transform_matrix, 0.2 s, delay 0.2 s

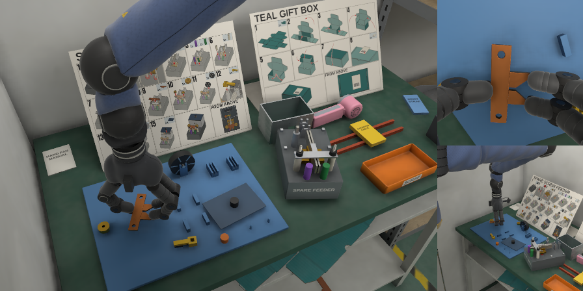R 749 -43 51, 0 0 -100, -73 -68 0, 34, tips 0 -30 158, 15 27 160, -15 27 160. Base. Camera 268 198 734, 52 -51 -69, -69 -72 0
matrix: 0.683 -0.731 -0.005 0.749 -0.731 -0.683 -0.002 -0.043 -0.002 0.005 -1.000 0.051; gripper: 0.034; thumb: 0.000 -0.030 0.158; index: 0.015 0.027 0.160; middle: -0.015 0.027 0.160
base: 0.000 0.000 0.000

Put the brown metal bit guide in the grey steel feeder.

matrix: 0.683 -0.730 -0.007 0.750 -0.730 -0.683 -0.002 -0.043 -0.003 0.006 -1.000 0.057; gripper: 0.019; thumb: 0.000 -0.027 0.157; index: 0.015 0.025 0.159; middle: -0.015 0.025 0.159
